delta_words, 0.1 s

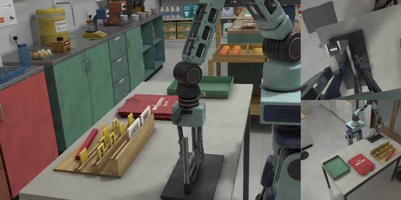R 88 574 1055, 0 100 0, -95 0 31, 28. Base. Camera 1498, -2 33 94, 100 7 0

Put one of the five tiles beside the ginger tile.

R left 3 up 23 away 1
